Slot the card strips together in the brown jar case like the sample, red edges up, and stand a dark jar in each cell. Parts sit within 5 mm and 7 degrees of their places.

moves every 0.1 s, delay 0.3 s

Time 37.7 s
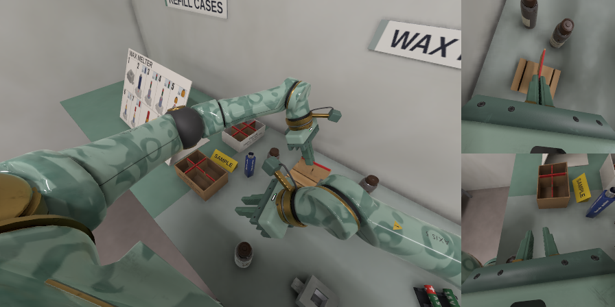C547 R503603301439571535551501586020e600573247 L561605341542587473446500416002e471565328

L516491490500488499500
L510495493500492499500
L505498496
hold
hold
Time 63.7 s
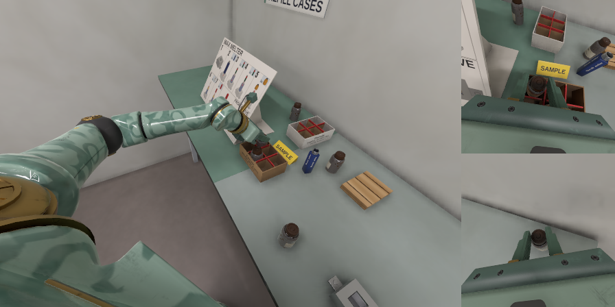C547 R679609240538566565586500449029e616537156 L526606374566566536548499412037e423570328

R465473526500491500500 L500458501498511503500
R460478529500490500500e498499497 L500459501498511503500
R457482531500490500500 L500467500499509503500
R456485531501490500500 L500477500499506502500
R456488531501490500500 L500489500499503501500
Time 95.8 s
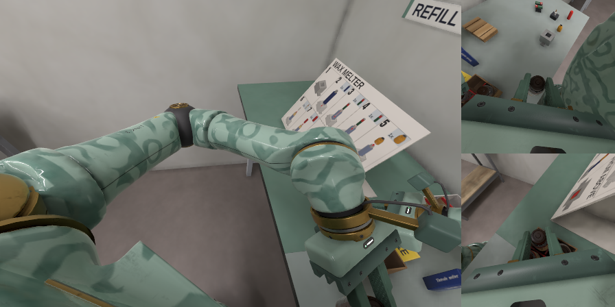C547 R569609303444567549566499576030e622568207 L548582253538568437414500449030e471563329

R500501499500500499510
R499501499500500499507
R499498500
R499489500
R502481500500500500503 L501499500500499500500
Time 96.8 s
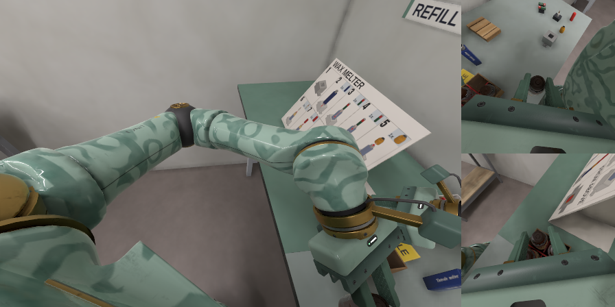C547 R574600302447567552569499572047e624563204 L551581255541568439417500444030e472563329

R544478492499511499506 L541501525501481500500
R544480492498511499500 L541504525500481499500
R544481492499511499504 L539507525500481499500
R542485492499510500500 L536511524501482500500
R538487492499509500500 L533514521501483500500
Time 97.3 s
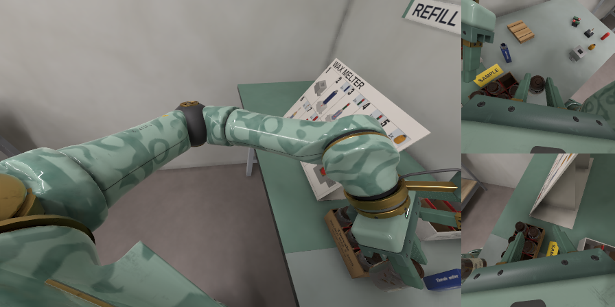C547 R597587298460570560583499556058e626555194 L572581268558568455439499420030e479561327

R529492494499507499500 L524513516501486500500
R519496497499504499500 L515510510500491499500
R509498498 L507506505500496499500
R502499499500501500500
hold
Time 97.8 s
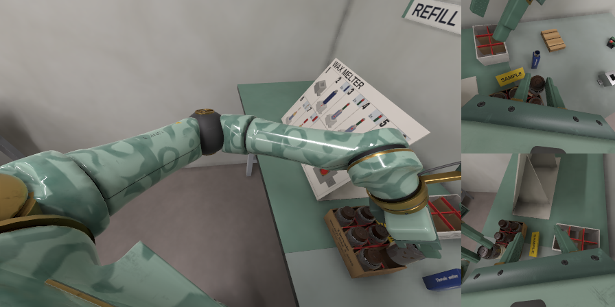C547 R615582295470571563590500543062e627551188 L587587279568568473463500407030e485564322

hold
L499499500
L499500500
L500506499e500507497
L500512498
L499514498
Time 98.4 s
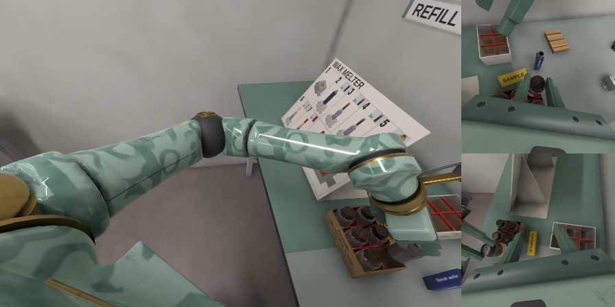C547 R616582295470571564590500543062e627551188 L588588279568568473464500407030e485564322

L499514499
L499512500
L500509500
L499505499
L499501499
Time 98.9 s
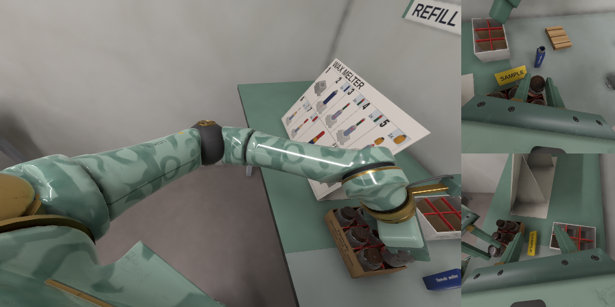C547 R616582295470571564590500543062e627551188 L588595279568568473464500407030e484569320

hold
hold
L500507499
L500516499
L500521499
L499523499
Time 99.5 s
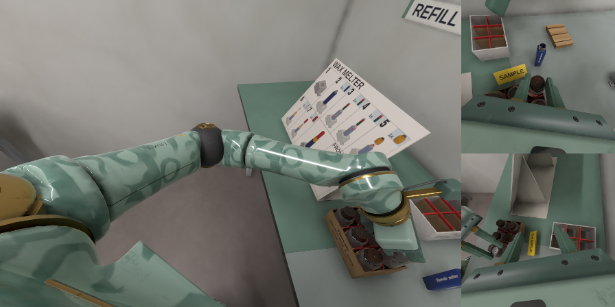C547 R616582295470571564590500543062e627551188 L588597279568568474464500407030e484571320

L499517499
L499510499
hold
hold
hold
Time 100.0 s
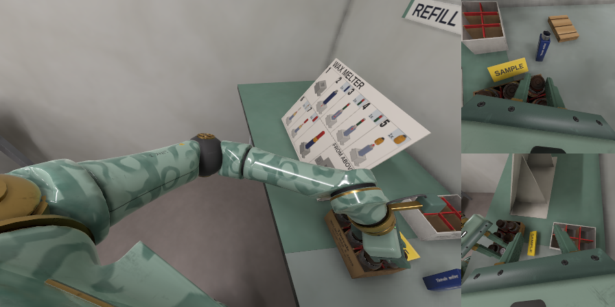C547 R616582295470571564590500543062e627551188 L588608279568568474464500407030e483576318

L500501499500500500510
L500501499500500500507
L500500500
hold
L500494500
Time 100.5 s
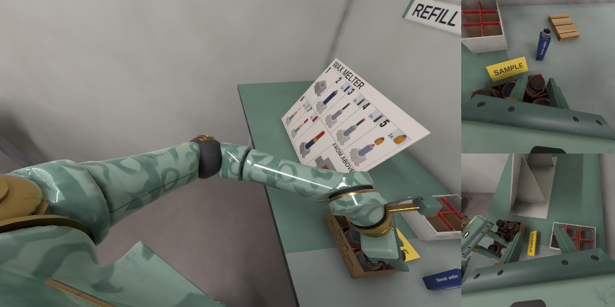C547 R616582295470571564590500543062e627551188 L588608278568568474464500407037e483576318

L500486500
L500475500500500501510
L500465501501499501500
L500459500501500502512
L500457500501500502500
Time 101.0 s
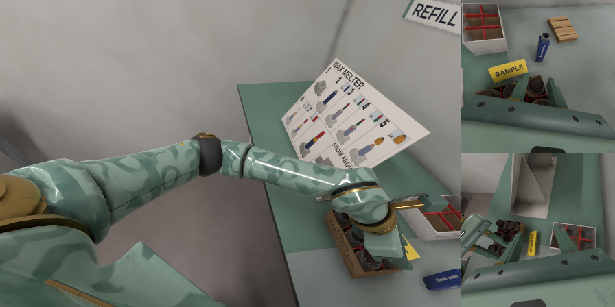C547 R616582295470571564590500543062e627551188 L588602279568568474464500407046e484573319

L500462500501500502504
L500473500
L500483500
hold
hold
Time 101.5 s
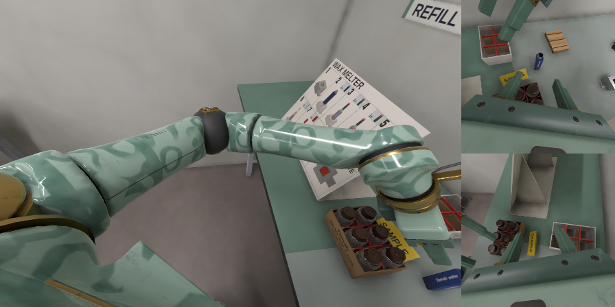C547 R616582295470571564590500543062e627551188 L588583279566571475464500407062e488559322

hold
hold
hold
hold
hold
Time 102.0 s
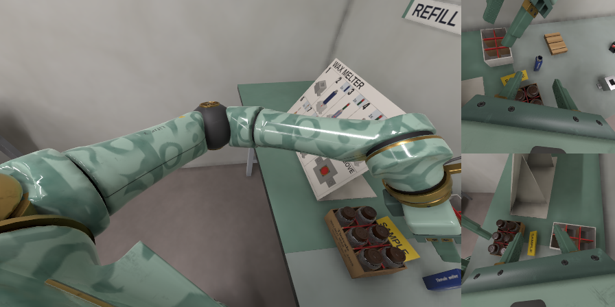C547 R616582295470571564590500543062e627551188 L588581279566571475464500407062e488558322

hold
hold
hold
hold
hold
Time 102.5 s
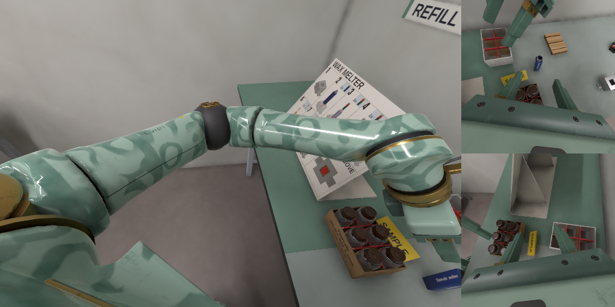C547 R616582295470571564590500543062e627551188 L588581279566571475464500407062e488558322

done
